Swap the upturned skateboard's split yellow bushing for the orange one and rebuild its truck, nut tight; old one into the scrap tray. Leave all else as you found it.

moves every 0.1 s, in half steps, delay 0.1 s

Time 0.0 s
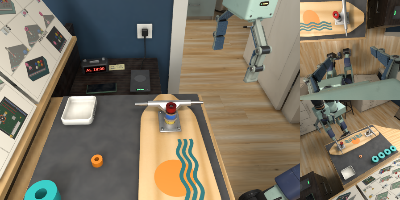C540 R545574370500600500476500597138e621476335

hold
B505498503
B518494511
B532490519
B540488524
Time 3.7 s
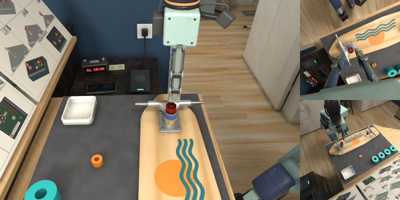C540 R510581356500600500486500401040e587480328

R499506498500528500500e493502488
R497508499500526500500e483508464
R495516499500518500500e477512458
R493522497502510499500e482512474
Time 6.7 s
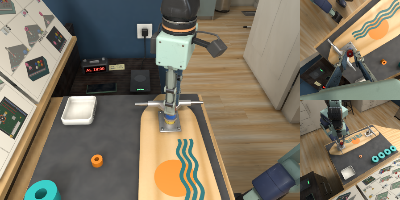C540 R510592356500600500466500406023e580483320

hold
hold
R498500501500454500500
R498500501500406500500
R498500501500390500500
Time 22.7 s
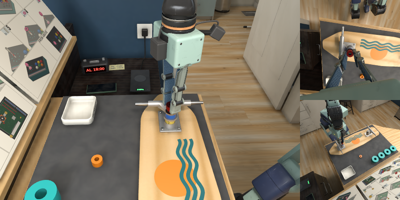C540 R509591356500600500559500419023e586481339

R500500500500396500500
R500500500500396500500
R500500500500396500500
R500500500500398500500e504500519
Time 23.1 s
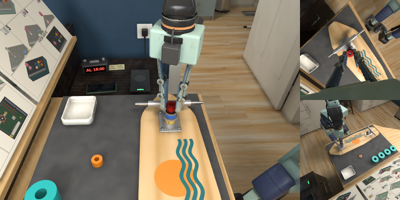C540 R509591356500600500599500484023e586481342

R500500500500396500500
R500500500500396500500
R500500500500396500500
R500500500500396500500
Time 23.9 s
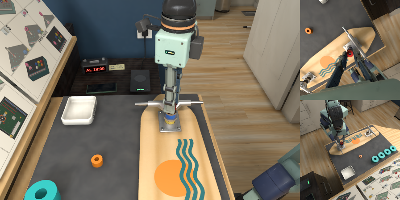C540 R509591356500600500524500597023e587482347

R500500500500398500500
R500500500500396500500
R500500500498396501500
R500500500500396500500
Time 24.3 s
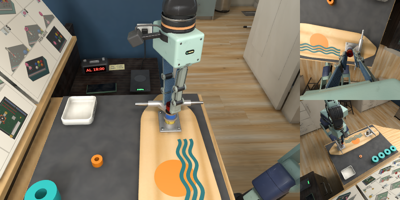C540 R509591356500600500440500580023e588482352

R500500500500396500500e505506525
R500500500500396500500
R500500500500396500500
R500500500500396500500
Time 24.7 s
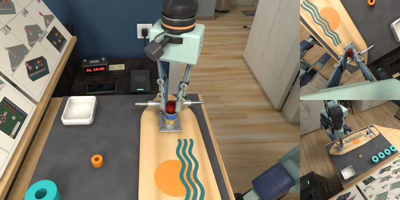C540 R509591356500600500401500514023e589484357

R500500500500398500500
R500500500500396500500e504510535
R501500502500396500500
R501500502500396500500
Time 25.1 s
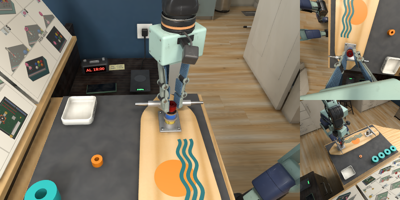C540 R509591356500600500420500440023e590486363

R501498502500396500500
R501498502500396500500
R501500502500402500500e503528552
R501498502500440500500e503528547
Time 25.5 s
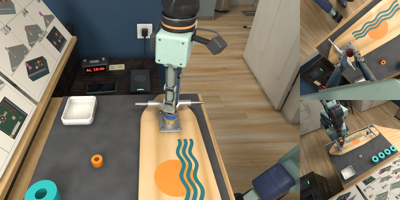C540 R509591356500600501486501401023e590490372

R501498502498478501512
R501498502500494500500
R500500500500504500500
R499502498499542498500
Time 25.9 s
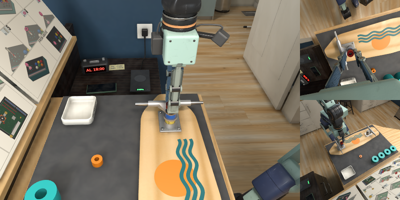C540 R510591356500600500505500400036e590492375

R501500497499584498500e498482473
R499500498500602500500
R500502500500604500500
R500500500500604500500
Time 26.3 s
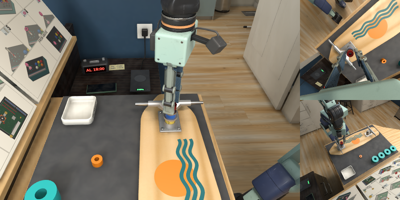C540 R509591356500600500446500416036e590488368

R500498500500602500500
R500500500500602500500
R500500500500602500500
R500500500500602500500e499492475
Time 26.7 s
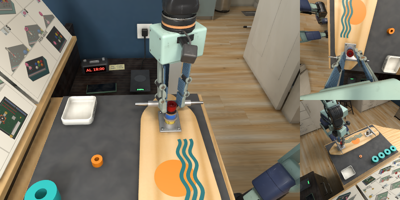C540 R509591356500600500405500469036e590485361

R500500500500604500500
R500500500500604500500
R499498498500604500500
R500500500499604498500
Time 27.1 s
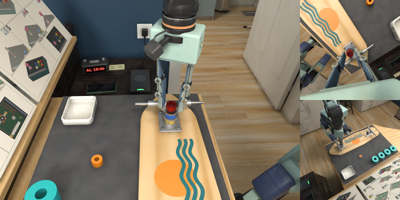C540 R509591356500600500416500554036e589483354

R500500500499602498500
R500500500500602500500
R500500500500604500500e499498487
R500500500500606500500
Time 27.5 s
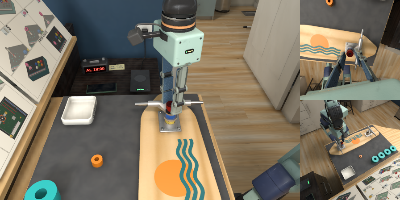C540 R509591356500600500479500598036e588482350

R500500500500604500500
R501500497500602500500
R500500500500602500500
R500500500499604498500
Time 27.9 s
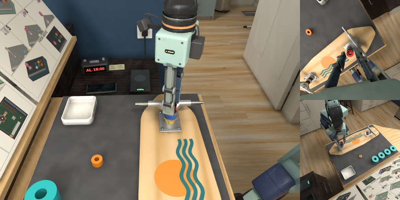C540 R509591356500600500555500584036e588481346

R500500500499604498500
R500500500500602500500e498498492
R500500500500604500500
R500500500500606500500
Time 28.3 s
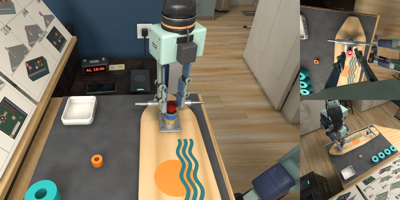C540 R509591356500600500595500530036e587481344

R500500500500602500500
R500500500500604500500
R500500500500604500500
R500500500500604500500
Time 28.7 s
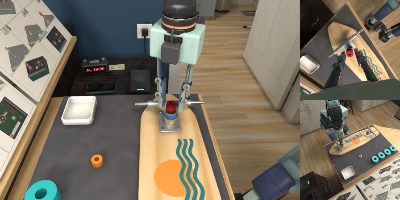C540 R509591356500600500583500445036e586481340

R500500500500604500500
R500500500500604500500e497502495
R500500500499598498483
R501500502500562500500
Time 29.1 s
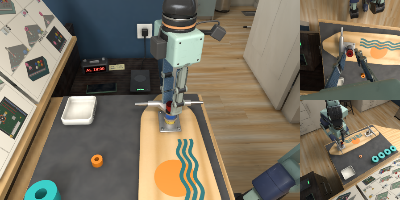C540 R509591356500600500529500404036e586481339

R500500500500522500500
R500500500500504500500
R500500500
hold
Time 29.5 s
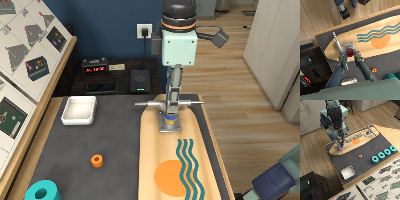C540 R509591356500600500501500400024e586481338

R500500500500500500494
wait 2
R500500500500456500500
R500500500500412500500
R500500500500396500500
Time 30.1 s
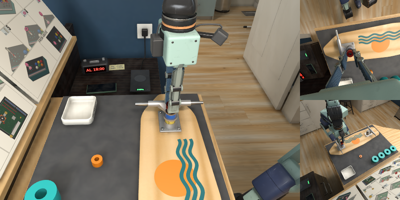C540 R509591356500600500523500403023e586481338

R500500500500396500500
R500500500500396500500
R500500500500398500500
R500500500501394502500e506500518
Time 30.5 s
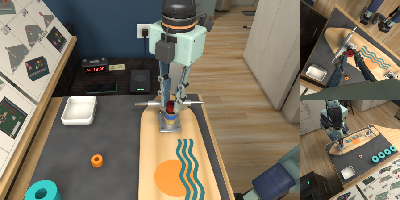C540 R509591356500600500590500457023e586481341

R500500500501396502500
R500500500500396500500
R500500500500396500500
R500500500500396500500
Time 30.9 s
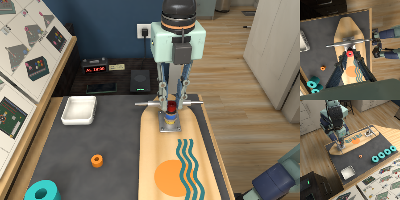C540 R509591356500600500597500525023e587481344

R500500500500398500500
R502500499500394500500
R502500499500396500500e505502520
R502498499500396500500
